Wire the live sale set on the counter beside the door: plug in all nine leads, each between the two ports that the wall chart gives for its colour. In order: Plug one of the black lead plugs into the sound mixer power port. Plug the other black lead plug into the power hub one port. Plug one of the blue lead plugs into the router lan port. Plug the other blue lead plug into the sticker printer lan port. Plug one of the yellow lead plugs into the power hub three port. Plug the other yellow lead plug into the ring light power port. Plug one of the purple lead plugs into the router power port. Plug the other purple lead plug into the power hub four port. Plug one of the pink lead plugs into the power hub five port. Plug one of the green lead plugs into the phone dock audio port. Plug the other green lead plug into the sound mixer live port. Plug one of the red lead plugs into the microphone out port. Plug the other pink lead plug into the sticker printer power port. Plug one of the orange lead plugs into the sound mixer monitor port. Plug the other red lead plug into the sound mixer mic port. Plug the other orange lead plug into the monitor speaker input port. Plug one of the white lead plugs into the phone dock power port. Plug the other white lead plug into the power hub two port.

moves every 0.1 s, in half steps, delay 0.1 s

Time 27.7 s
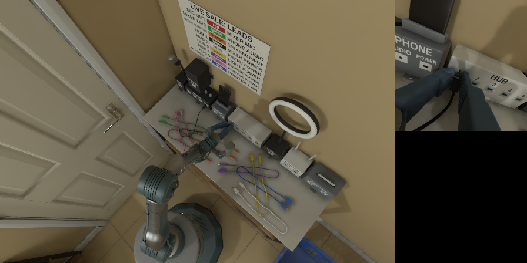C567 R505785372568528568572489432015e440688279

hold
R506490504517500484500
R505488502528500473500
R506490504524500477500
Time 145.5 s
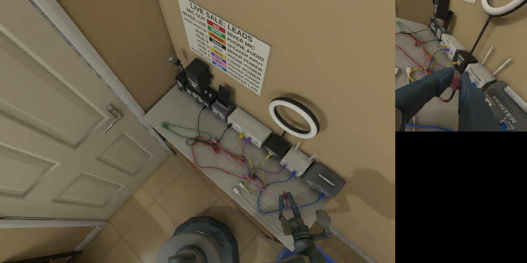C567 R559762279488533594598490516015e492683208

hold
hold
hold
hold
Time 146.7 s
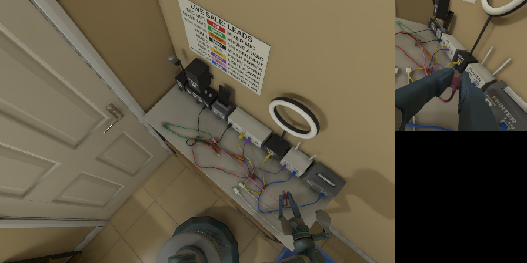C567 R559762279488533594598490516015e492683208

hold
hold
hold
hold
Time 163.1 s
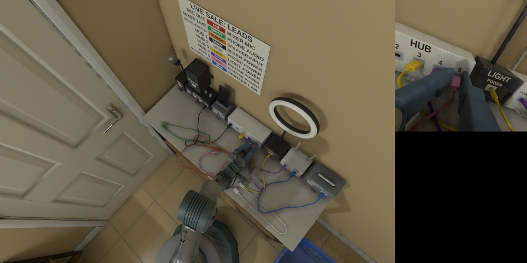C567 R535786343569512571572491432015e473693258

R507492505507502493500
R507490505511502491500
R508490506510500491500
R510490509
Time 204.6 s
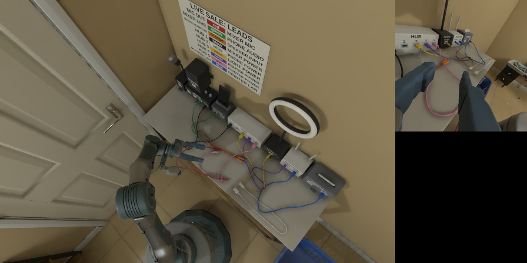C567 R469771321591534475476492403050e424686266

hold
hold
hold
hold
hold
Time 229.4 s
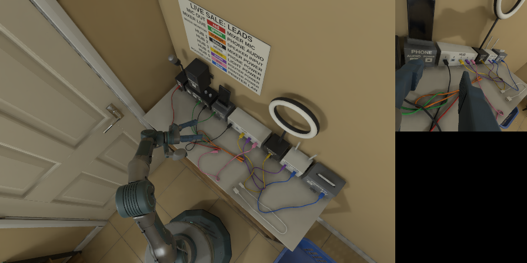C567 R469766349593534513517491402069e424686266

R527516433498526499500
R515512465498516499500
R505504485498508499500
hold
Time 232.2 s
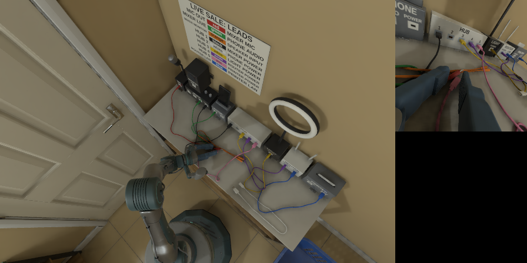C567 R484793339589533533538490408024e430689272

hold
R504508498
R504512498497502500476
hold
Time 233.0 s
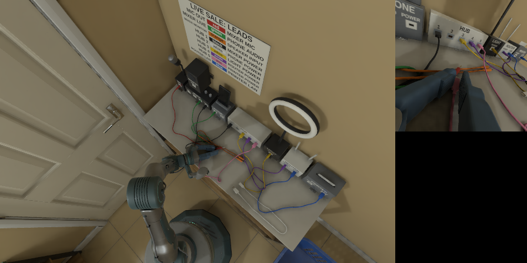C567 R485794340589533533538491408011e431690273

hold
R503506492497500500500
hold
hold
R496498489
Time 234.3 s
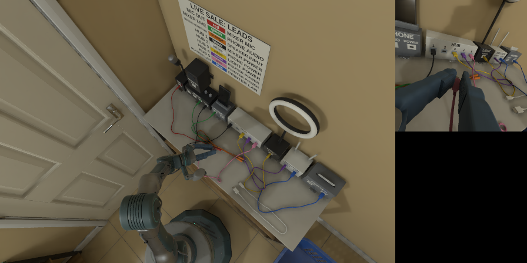C567 R484775335588533535538498407011e431680253

R532376460514494520500
R539382455511492520500
R547390450511492517500
R556398446512492512500
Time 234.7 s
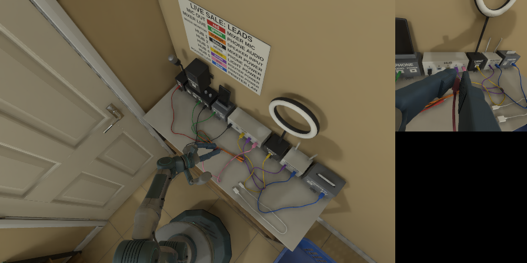C567 R490749327581541543541513410011e434672220

R562408444511490508500
R569418439508492503500
R572430436504494498500
R576444434500496494500
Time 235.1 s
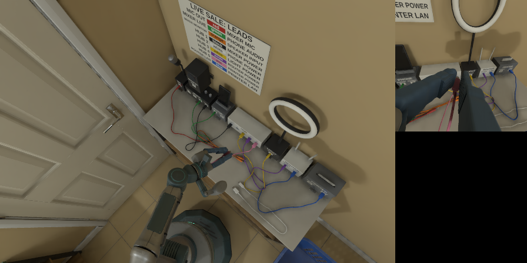C567 R503730316575543551546522414011e428674197

R580456430499498492500
R588472426495498489500
R593486422493500489500
R598506419492500489500
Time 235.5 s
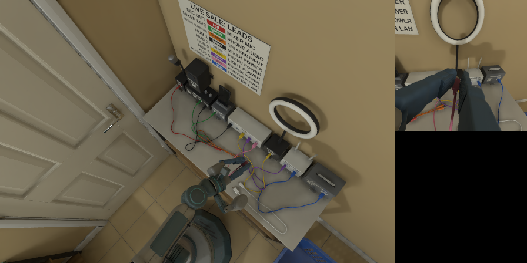C567 R520721302575539554551519416011e417676193

R602522419490502488500
R603540420488500491500
R601552426486498492500
R597564435487496493500
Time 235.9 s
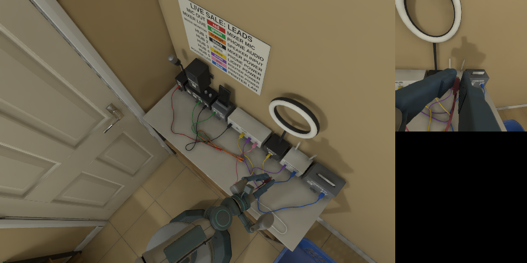C567 R541725286577537552553509416011e415674204

R592576445490494493500
R585586459491492495500
R575592473493490496500
R566598490495488494500
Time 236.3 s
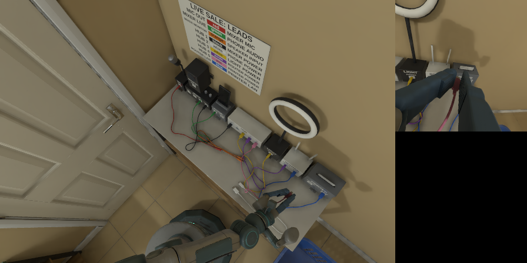C567 R561740275576538554558500418011e432672215

R560604504496486492500
R559608520498486490500
R558608532497486489500
R555600544498488489500
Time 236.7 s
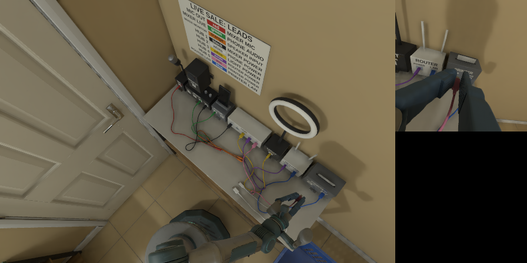C567 R575762276572536560565495425010e460676221

R552590551497488490500
R542570546498490494500
R530550538499494498500
R514524522
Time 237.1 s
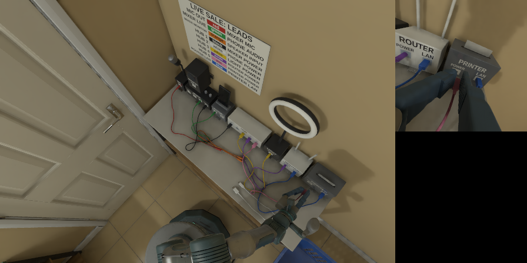C567 R587781285569532565571489430010e485687228

hold
hold
R497496499501500502500
hold
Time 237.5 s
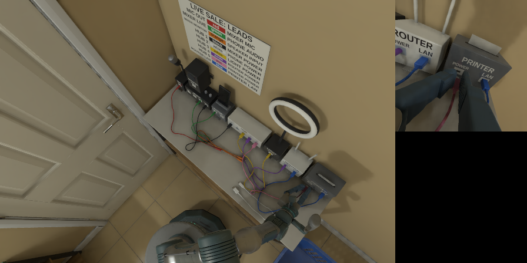C567 R589785288568532566572489431010e488689230

hold
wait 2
R496496500
R494496501
hold
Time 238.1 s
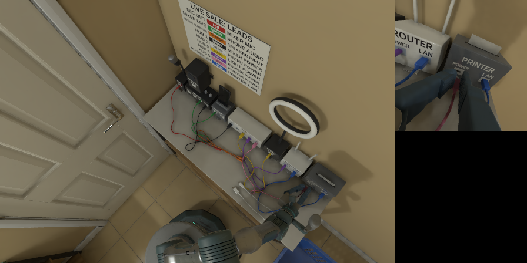C567 R589785288568532566572490431010e488689230

hold
hold
R507496505499496498500
R515496512500494496500
R515496513
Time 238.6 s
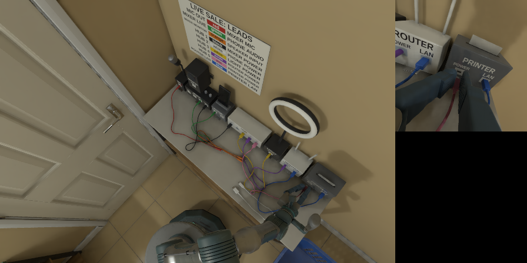C567 R589785289567532566572489432010e489690230

R507496510
R503496507
R503496507502500499500
R506496508507500495500
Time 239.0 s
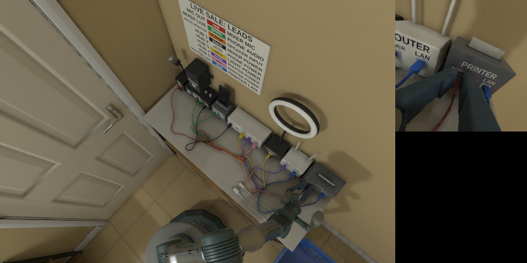C567 R592785291567531568573488433010e491691231

R509494509510500489500
R508494509509500490500
hold
hold
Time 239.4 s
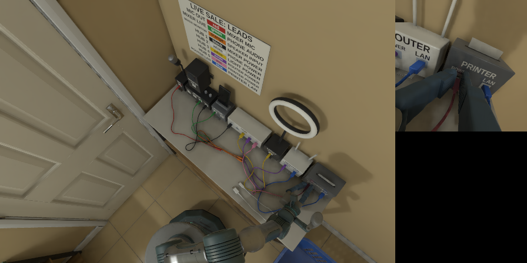C567 R592784291568526569573488433010e493693231

hold
hold
R499498503498500501500
R490500495495500504500
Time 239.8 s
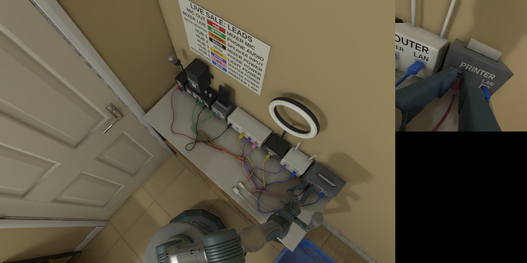C567 R592784291568525569573488432010e493693231

R480500486496500506500
R476496477496500506500
R482494481495500504500
hold
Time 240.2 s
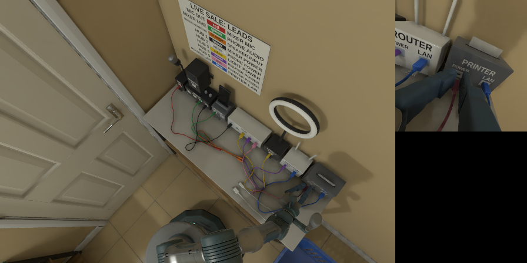C567 R590784289567530568573488433010e490690230

hold
hold
R506494508502498490500
R512494519504496483500
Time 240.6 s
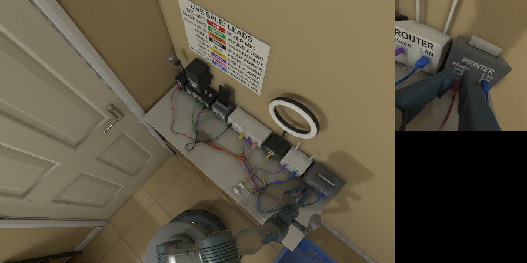C567 R589785288567531567573488433010e489690229

R513496519
R507496511501500496500
R503494505
R506496507502500498500
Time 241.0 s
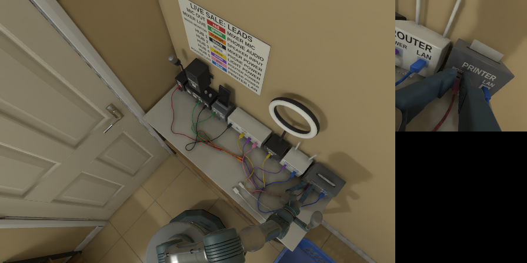C567 R591784292568525569573484434010e492692231

R506496507505500495500
R505496507510500490500
hold
R505494505505500495500
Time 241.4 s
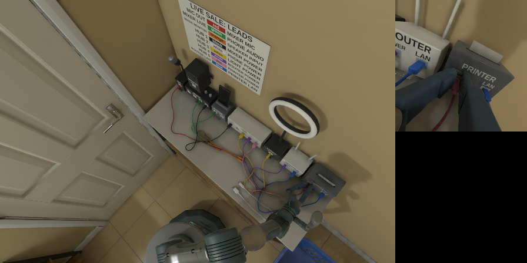C567 R592784292569521569572483433010e494694232

hold
hold
hold
R505494508505500494500
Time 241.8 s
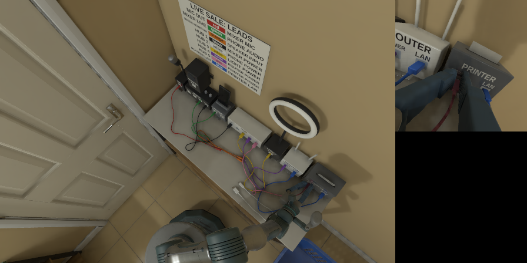C567 R592784292569519570572484433010e495694232

R507494509509500491500
R506494508508500492500
hold
hold
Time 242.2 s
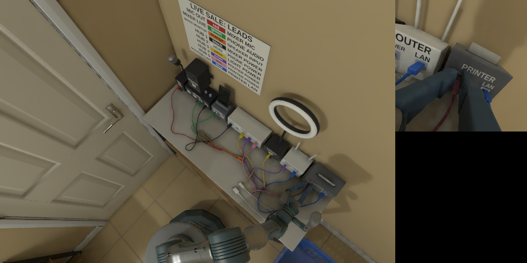C567 R592784292570514570572484432010e497696232

R506494506506500494500
R504494504509500491500
R506494505
R507494508
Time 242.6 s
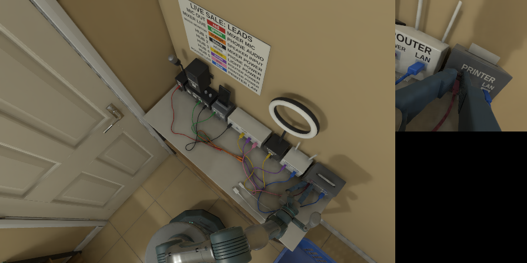C567 R592784292570510571572483432010e498697232

R512496511499502502500
R515496516495502505500
hold
hold
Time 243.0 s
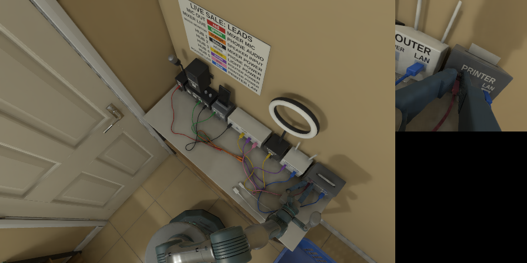C567 R593783293570512571572484432010e498697233

hold
R504498502
R498498498
R496498498
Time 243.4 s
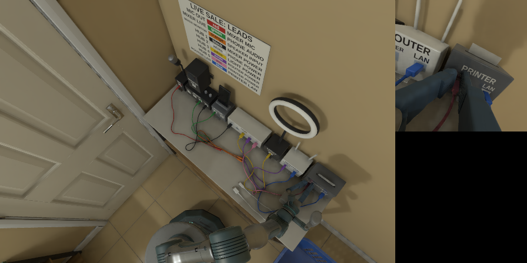C567 R593783293570513571572483432010e497696233

R496498498500500500500
hold
hold
R498498498500502500510
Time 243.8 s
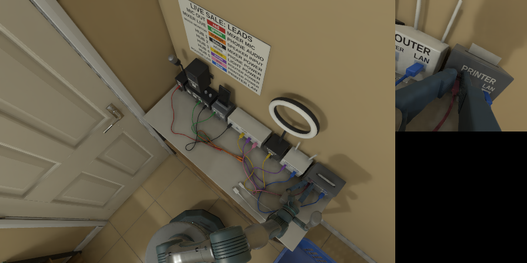C567 R593783293570513571572483432010e497696233

R500496496500500500508
R497486494
R491474489
R485462487
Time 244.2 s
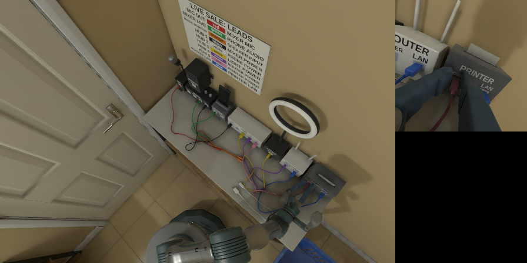C567 R593782292570513571572484432018e497696232

R483456486500500502500
R476458495501500510500
R467466510500498520500
R461476519499498530500
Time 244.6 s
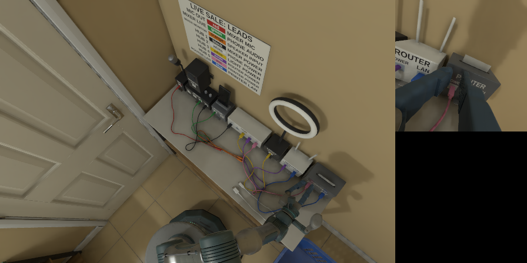C567 R589774291569516571573487432018e489690229

R455484520496498536540
R448486521494500534540
R442488522493504533540
R438490525490506532540
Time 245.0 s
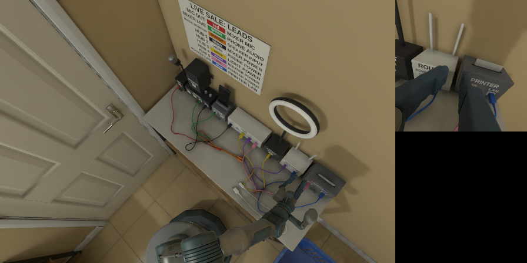C567 R579772295563534570574503433037e477683229

R434490529489508529520
R432490529488508526500
R427492530487510523500
R420492533486514519500
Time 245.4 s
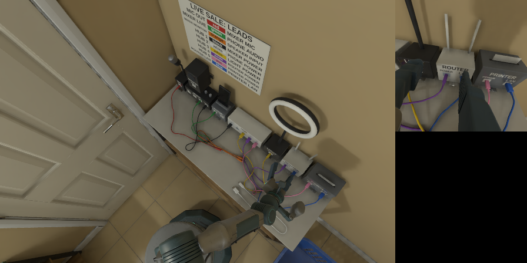C567 R566770301558551563568512428070e464677229

R412494538485516517500
R406494541485516514500
R403496541485516510500
R402498541487518507500
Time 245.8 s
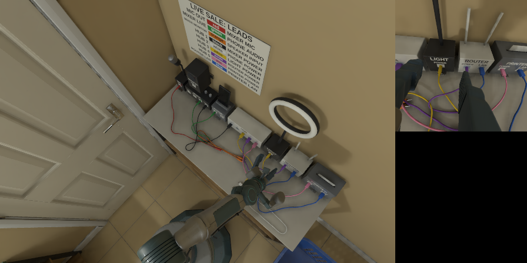C567 R548769309559564550557511419070e450674228

R401500544488518505500
R403500544488518503500
R403500543488516501500
R404500542490516498500
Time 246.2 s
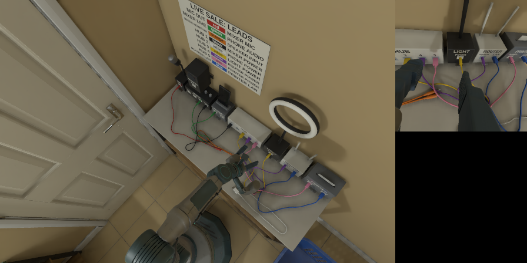C567 R528768318563569536545505411070e443673228

R408500540489518495500
R409502539491520492500
R412502539491520490500
R416502537493522486500
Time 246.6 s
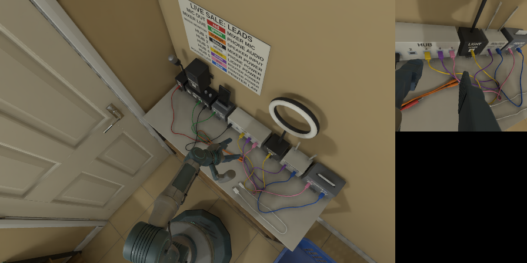C567 R509768326571567522533496406070e440674234

R422502536492522482500
R426504532494524476500
R432504531497526473500
R438506525500528470500
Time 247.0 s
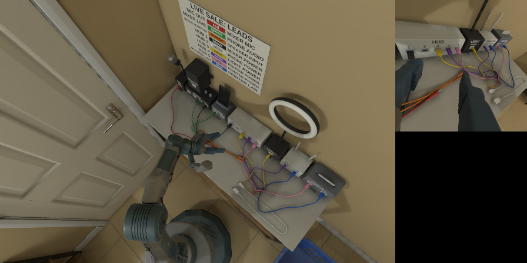C567 R492768334583556506515489402070e436678249

R447506521500530468500
R458510515501530467500
R468512510501526471500
R483510502500516482500
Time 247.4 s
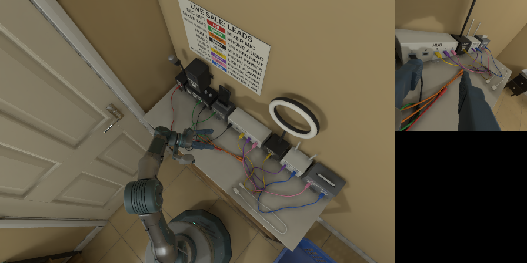C567 R481770339593536488492489401070e429687269

hold
hold
hold
hold
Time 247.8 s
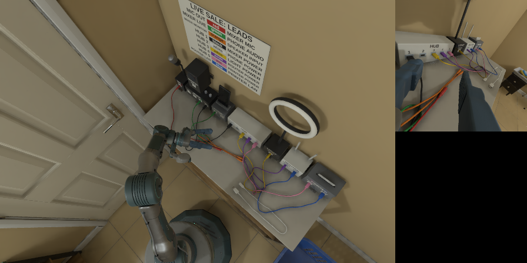C567 R480771339594531484487490401070e427692275

hold
R502498498
R505500497
hold
R503498496
hold
